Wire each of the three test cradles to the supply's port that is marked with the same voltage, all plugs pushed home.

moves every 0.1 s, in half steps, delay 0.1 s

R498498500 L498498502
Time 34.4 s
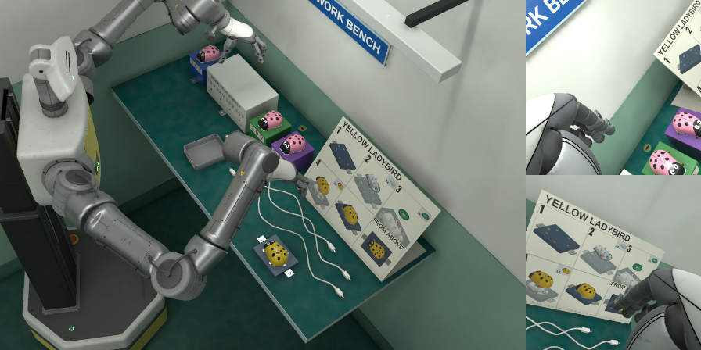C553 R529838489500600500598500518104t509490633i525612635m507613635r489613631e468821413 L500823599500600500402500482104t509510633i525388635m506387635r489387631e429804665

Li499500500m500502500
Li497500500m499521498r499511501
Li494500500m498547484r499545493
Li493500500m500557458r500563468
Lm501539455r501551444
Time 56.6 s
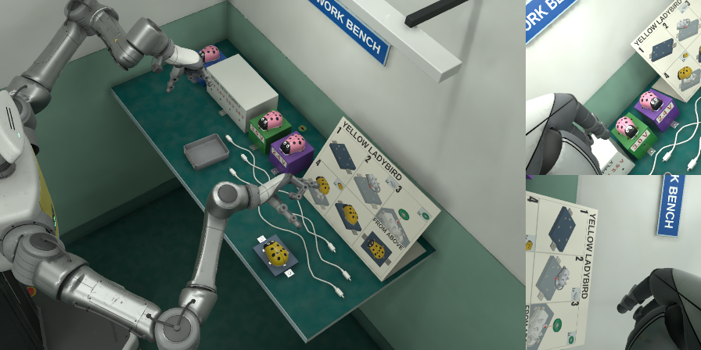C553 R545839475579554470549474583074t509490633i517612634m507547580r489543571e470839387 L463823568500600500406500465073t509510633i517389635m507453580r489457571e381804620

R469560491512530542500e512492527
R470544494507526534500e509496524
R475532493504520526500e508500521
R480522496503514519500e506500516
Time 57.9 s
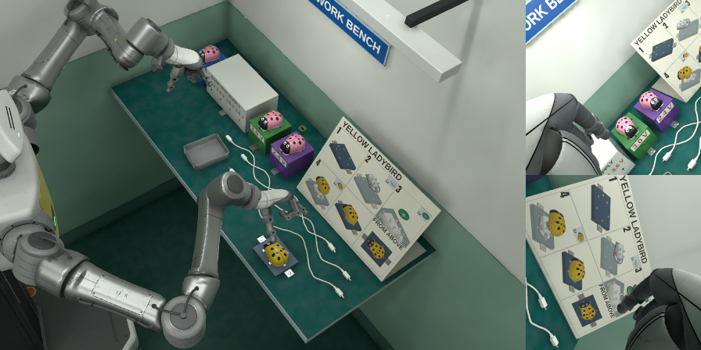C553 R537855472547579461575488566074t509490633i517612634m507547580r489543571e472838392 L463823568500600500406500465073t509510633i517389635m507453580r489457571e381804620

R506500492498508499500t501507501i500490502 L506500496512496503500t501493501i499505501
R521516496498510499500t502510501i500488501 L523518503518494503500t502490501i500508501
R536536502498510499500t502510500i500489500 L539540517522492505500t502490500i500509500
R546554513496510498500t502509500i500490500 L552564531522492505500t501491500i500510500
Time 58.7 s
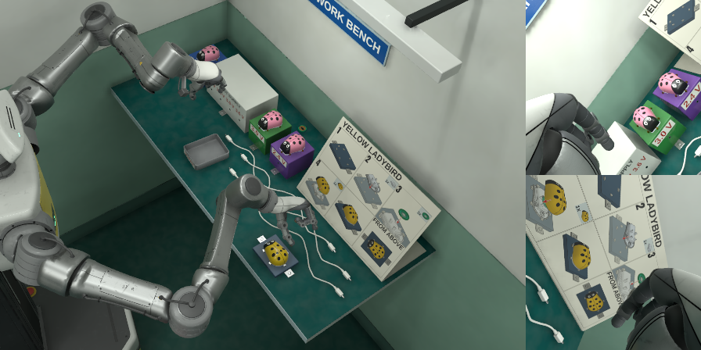C553 R551871475541578453582491556039t512511634i517587636m507547580r489543571e475846405 L479841578493597523410504457042t512489634i516410636m507453580r489457571e395812615

R551564524496504500500t502509500i500489500e507526560 L555584545521496502500t501491500i500509500
R550568526497504501500t501508500i499489500 L556582548517496501500t501492500i500510500
R547566527497502503500t501508500i499494500 L554582547515496500500t501493500i500511500
R541558526497500503500t502508500i500495500 L545574543515498500500t501492500i500507500
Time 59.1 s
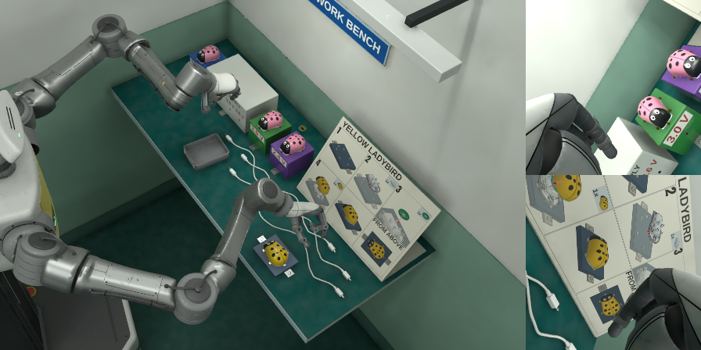C553 R560883480538577450584493554023t514521634i516574636m507547580r489543571e476850414 L489856587489593534411507455027t514480634i516420636m507453580r489457571e400819612

R532546527495500502500t500503500i500497499 L534562538515498500500t502491500i500507500e522530485
R517530522494500504500t500508498i501488497m500500499r500501499 L517542527514500497500t500492498i501512497m500500499r500500499
R503512519496500505500t500501500i500499500m500501500r500501500 L504524517512500498500t500500499i500503500m500499500r501500500
R495502511t501503501i500503501 L497510507507500499500t500499500i500499500r501500500
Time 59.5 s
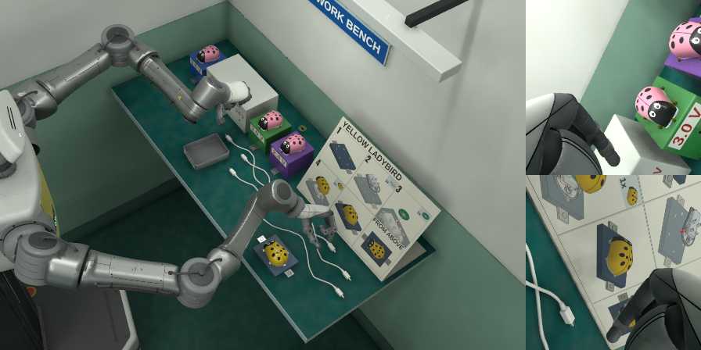C553 R568894485535577446585499553012t515528634i517567635m507547580r489543571e477853426 L497869595488589544412510454011t515470634i517432635m507453580r489457571e404825610

Rt500505499i500498499r500499500 Lt500494499i500505499m500500499r500500499
Rt500502500i499502500r500499500 Lt502482495i503518493m500500496r499500497
Rm500499500 Lt500501501i500497501m500500501r499500500
Lt499506502m500500502
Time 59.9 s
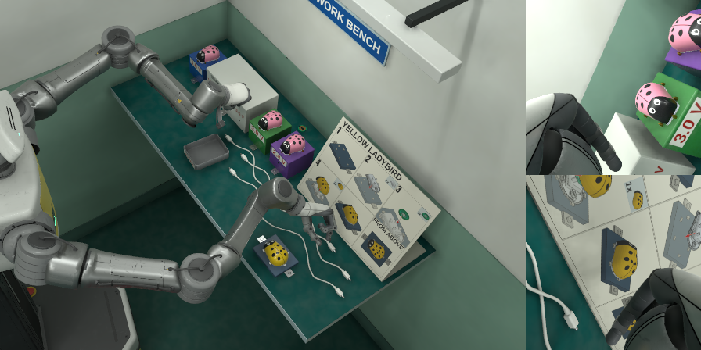C553 R567894486534577446585500553008t516533634i517567635m507548580r489543571e477854428 L497870596488588546412512454000t517459631i519444631m507453577r489457569e404826610

Ri500502500 Li498488503r500500502
Ri500501500 L496496498
R496496498
L496496498
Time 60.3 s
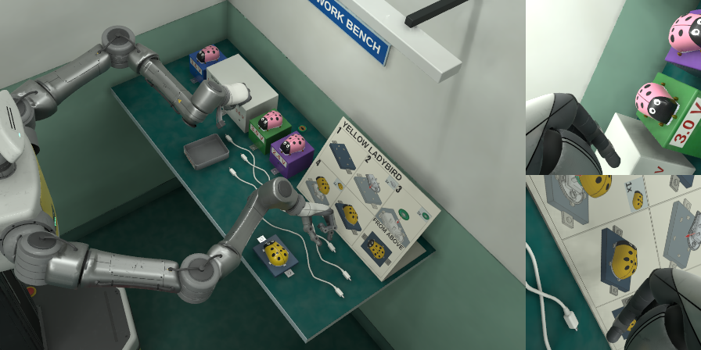C553 R567894486534577446585500553010t515531634i517569635m507547580r489543571e477854428 L497870596488588546412512454010t516468634i517431635m507453580r489457571e404826610

hold
hold
hold
Le505524498
Re499498508 L499498497e507554494
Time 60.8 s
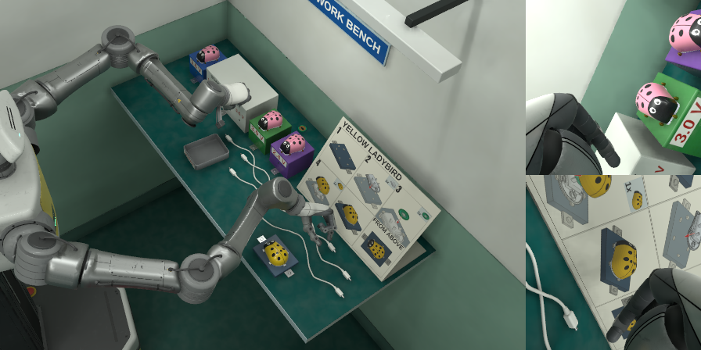C553 R567894486534577446585500553011t515531634i517569635m507547580r489543571e477853428 L496870596488588546412512454011t515468634i517431635m507453580r489457571e404827610

Le508580491
Le511586485
Le511588479
Le512588472
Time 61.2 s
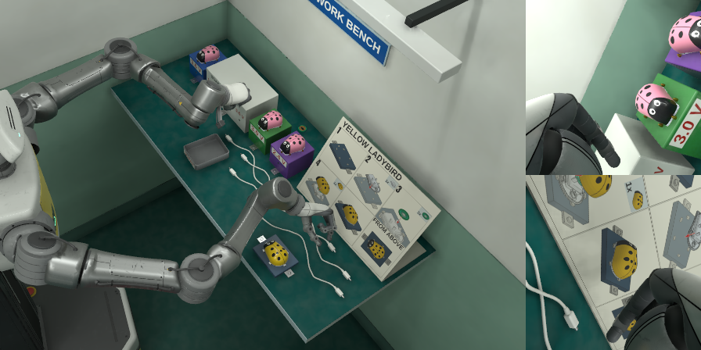C553 R567894486534577446585500553011t515531634i517569635m507547580r489543571e477853428 L497870596488588546412512454011t515468634i517431635m507453580r489457571e405839609

Le512584468
Le510562472
hold
hold
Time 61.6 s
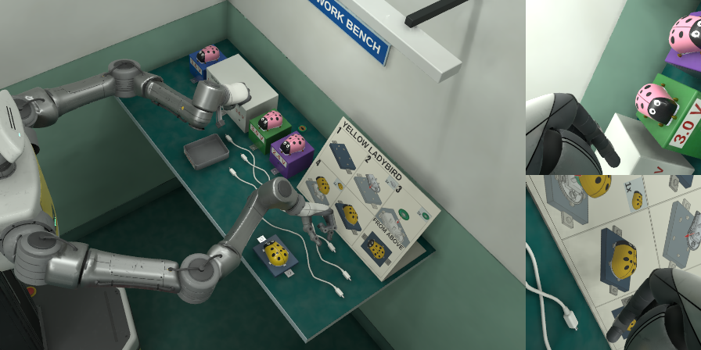C553 R567894486534577446585500553011t515531634i517569635m507547580r489543571e477853428 L496870596488588546412512454011t515468634i517431635m507453580r489457571e406855604

hold
R500500500 L496508498503496503500
R504502500 L494522498505492509500
R513510506 L493550497508490512500
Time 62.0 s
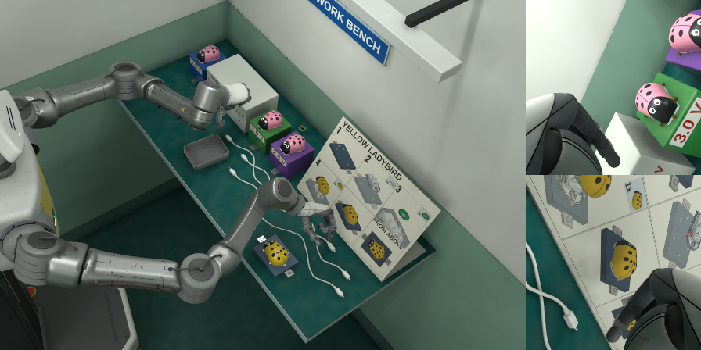C553 R567894487534577446585500553011t515531634i517569635m507547580r489543571e477853429 L496872596486587547413511453011t515468634i517431635m507453580r489457571e408856602

R519516512 L493574497508490512500
R523522518 L491598496507490514500
R522522520 L489606495509488515500
R519522517 L489600495509488515500
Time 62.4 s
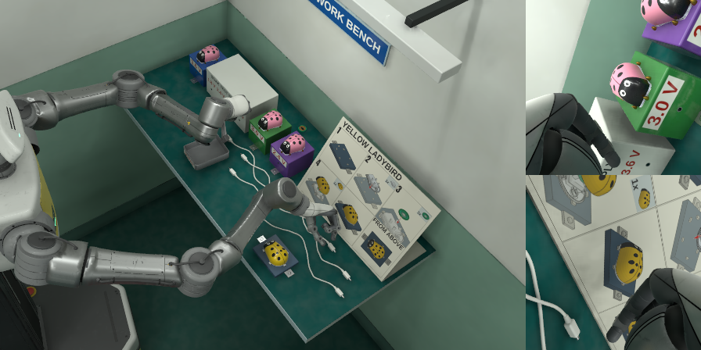C553 R572898489534577445585501553011t515531634i517569635m507547580r489543571e476855437 L494888596474583550416505447011t515468634i517431635m507453580r489457571e409864597

R516520513501498498500 L493582497508490512500
R509520508 L496556498506492511500e514514473
R502518505 L499530497505494509500
R497512501500498500500 L499510497
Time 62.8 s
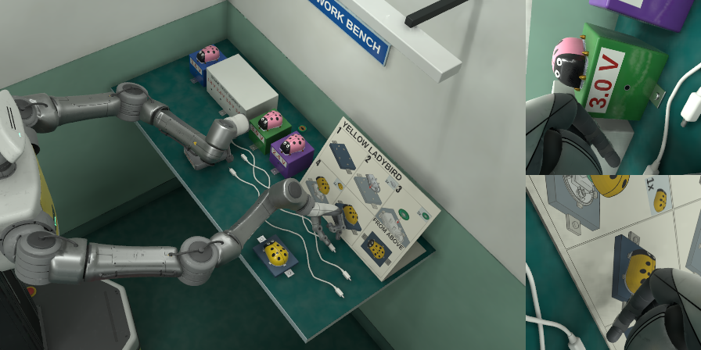C553 R575903492534577446585500553011t515531634i517569635m507547580r489543571e474856443 L493903596463577552419501441011t515468634i517431635m507453580r489457571e411868592

hold
hold
hold
R496502498 L499502502500498500500
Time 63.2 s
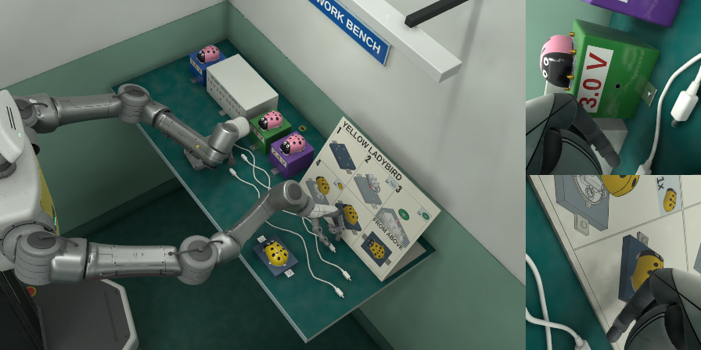C553 R575905492534577446584500554011t515531634i517569635m507547580r489543571e474857443 L493904595462576552420500440011t515468634i517431635m507453580r489457571e411869591

R496508498 L501508503
R496516500 L504516502498496499500
R496522500501500498500 L504522502498496499500
R496522498 L501522503
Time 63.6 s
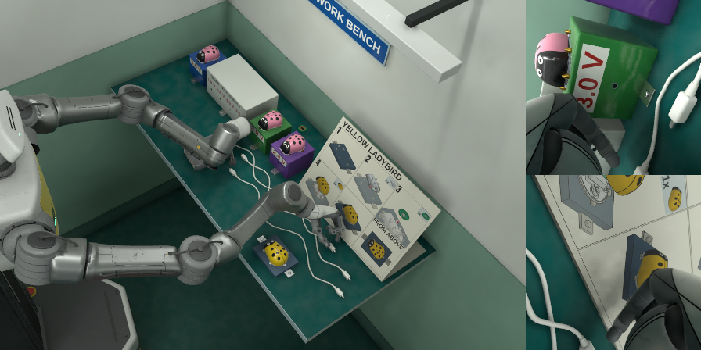C553 R575907493534577446584500554011t515531634i517569635m507547580r489543571e474858444 L494907596460577550421500438011t515468634i517431635m507453580r489457571e412870590

R497520497 L500520500
R496514498 L498514499
R496510500 L498510499
hold
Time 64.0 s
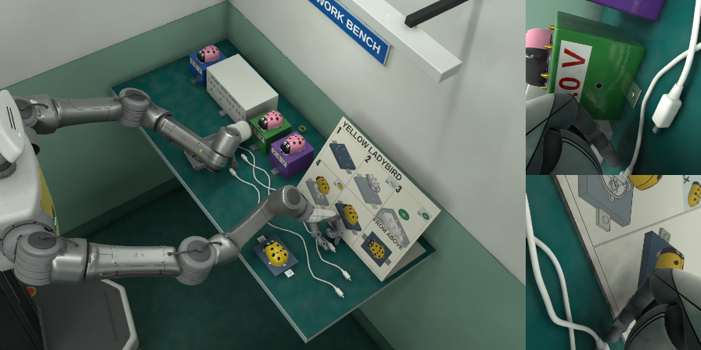C553 R575911493535577446584500554011t515531634i517569635m507547580r489543571e473860445 L494911596460577550422500438011t515468634i517431635m507453580r489457571e412871589

hold
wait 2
R496500498t500502500i500499500 Lt500499500i500500501
Rt501505500i501496500 L496500498t500496500i500504500
Lt501496500
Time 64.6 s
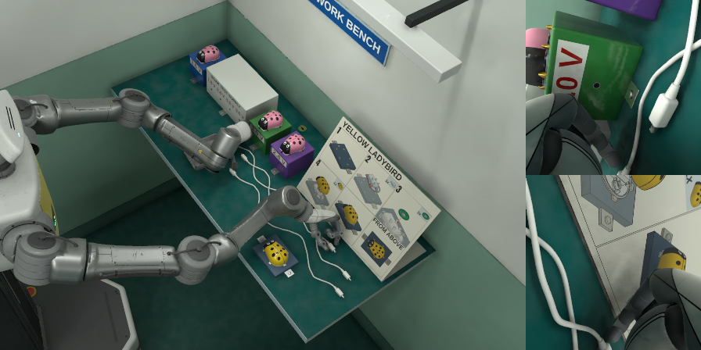C553 R575911493535577446584499554010t515531634i516569635m507547580r489543571e473860445 L494911596460577550421500438010t515468634i516431635m507453580r489457571e412871589

Rt501506500i501495500 L494500498t501496500i501506500
R496500498t501505500i501495500 L494500498t501496500i501506500
Rt501505500i501494500 L494500498i501507499
Rt501506500i501493500 Lt500496500i501508499
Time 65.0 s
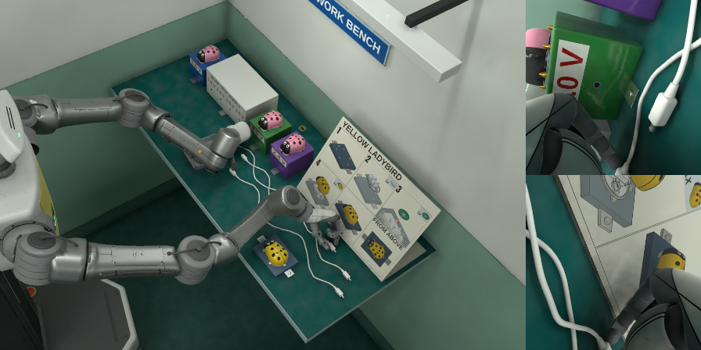C553 R575911493535577446584499554003t516537635i517566636m507547580r489543571e473860445 L494911596461577550421500438003t516463634i517434636m507453580r489457571e412872589

R496496498500500500500t501505500i501492499 L496498498t501496500i501508499
R494484499500496500500t501505498i501492497 L496486498498502504500t500495499i501507498
R489464504499492497500t502515494i503484493m500500497r500501498 L496470498499508506500t501485494i503517493m500500497r500499497
R486438512500484496500t502518493i503483493r500500497e514472467 L494450498501514509500t502480492i504520491r500500497
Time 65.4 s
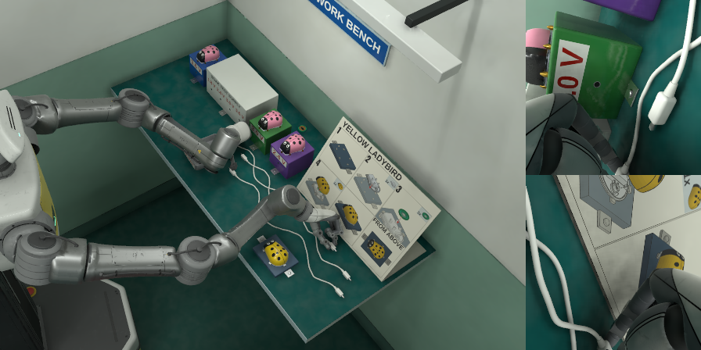C553 R575910493536576447583499556000t517539635i517563636m507547580r489543571e474859442 L494910595460576551421499439000t516462635i517438636m507453580r489457571e412870590

R481422518500480496500t502515495i502487496m500500496r500500497 L493436497501518513500t501487495i502512495m500500496r500500497
R474412526500474496500t502517494i502484494m500500497r500500497 L491428501501524518500t501488496i501511496m500500497r500500497
R466412538500468496500t502519493i503481493m500500497r500500497 L488428508502528520500t501487496i501511496m500500497r500500497e498452530
R457420549498466495500t502522491i503478491m500500497r500500497 L480436515500530520500t501489496i502510496m500500497r500500497e488454538
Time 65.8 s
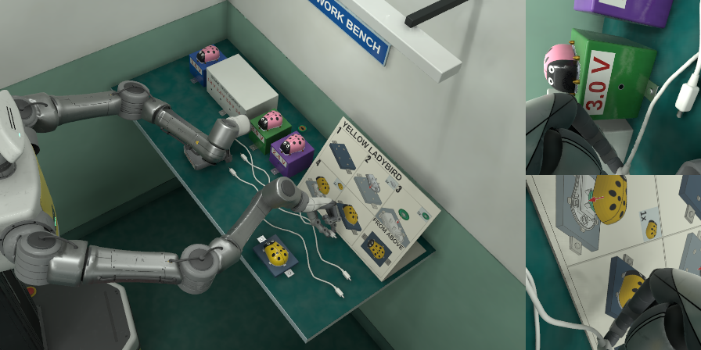C553 R571894498548574453573496568000t517540634i518563636m507547575r489543567e477852432 L492897596461572557413491452000t517460634i517439635m507453575r489456567e411863595

R448432560498466495500t503524490i504475489m500500497r500501497 L475448522500528520500t501486495i502513495m500500497r500499497
R440448570498468495500t503527489i505473488m500500497r500501497 L470462529498528519500t502484494i503516494m500500497r500499497
R435462576497470497500t503528488i505472487m500500497r500501497 L467472536498526519500t501486495i502514495m500500497r500499497
R433474580497472497500t503528488m500500497e501488522 L465480541497524516500t501488496i502512496m500500497
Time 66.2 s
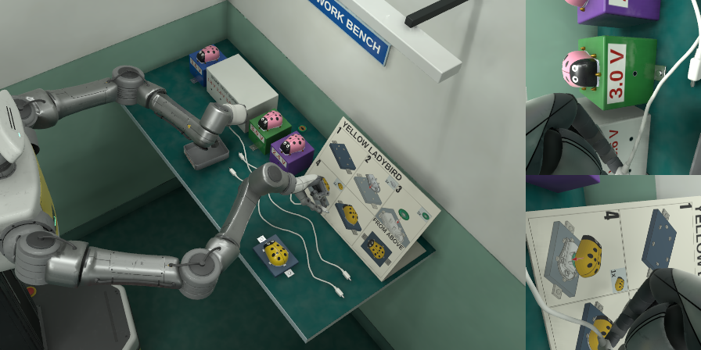C553 R561881512560571465555495584000t517540634i517562636m507547572r489544563e478848430 L488887601464566566407478471000t517460633i518439635m507452572r489455563e405856605

R430478581499474497500t503528488i505472487m500501497r500501498e500492526 L465484541497524516500t501490497i502511496m500500497r500499498
R429484580499474497500t503528488e499498532 L462488543496524515500t501490497i502511496m500499497
R431490579497474497500t502521492i502479491m500501498r500501499e498500536 L462490543496524514500t501490497r500498499
R440494570497476497500t501513496i501487496r500502499e497498532 L466494540497522512500t501488496i501512496
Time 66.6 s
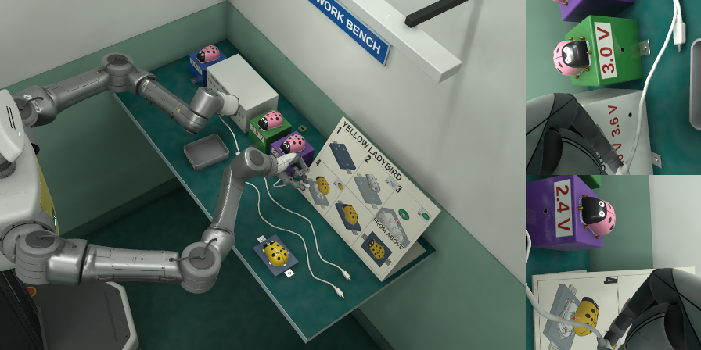C553 R549878527567570474540495592000t517540634i518562636m507548569r489545561e478847433 L482885609468564570406468486000t517460634i518439635m507452568r489454561e398853612

R447496558499480497500t501513496r500501499 L471496533498518510500t501489496i501511496
R461496540498486499500t502515495i503485495 L477496523497512507500t501489496i502511496
R474498526500490500500t502514495i503486495 L485496515498508504500t501489496
R486498512500494500500t502514495i502486495 L491498507499504502500t501488496
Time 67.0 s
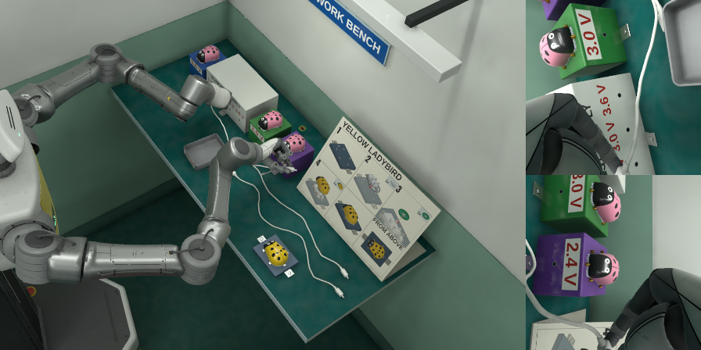C553 R539877540572568483526496596000t517540634i517563636m507549567r489547560e477846438 L476884616473563573408462500000t517461634i517438635m507451567r489453560e389851618

Rt502513495
R499498497t502513495
hold
L499496497
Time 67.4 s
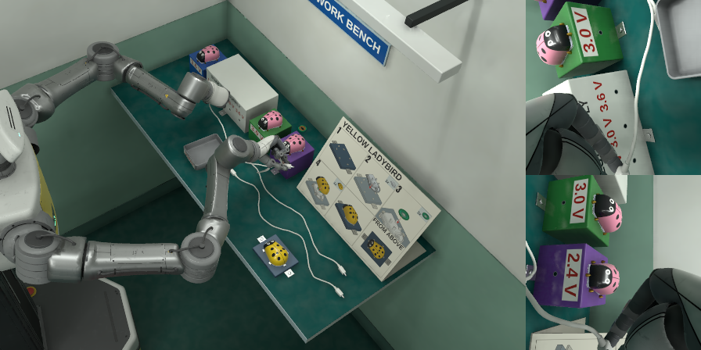C553 R537877542572568485524497597000t517540634i517562636m507548567r489547560e477846439 L475884618474563573408461501000t517461634i517438636m507451567r489453560e387850619

hold
L499496497
R500498496 L500496496
hold
hold
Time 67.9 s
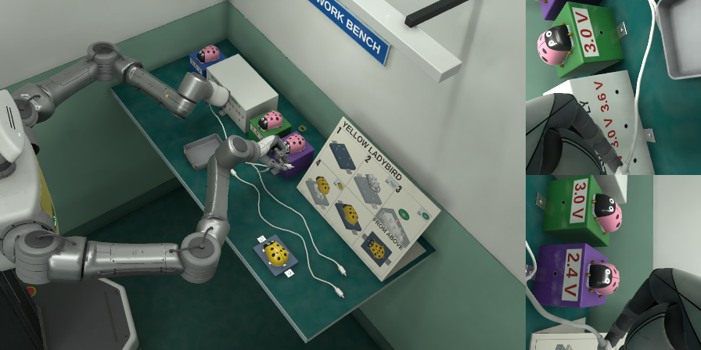C553 R537877542572568485524497597000t517540634i517562636m507548567r489547560e477846439 L475884617474563573408461501000t517461634i517438636m507451567r489453560e387850619

hold
hold
hold
hold
Le506520492
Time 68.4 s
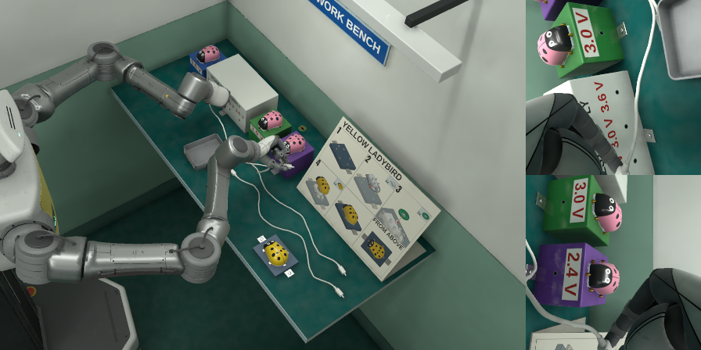C553 R537877542572568485524497597000t517540634i517562636m507548567r489547560e477846439 L475884617474563573408461501000t517461634i517438636m507451567r489453560e387850619

L499496497e509560478
Le514592462
Lt502486495i502513495e519602450
Lt502484494i502516494e523598440
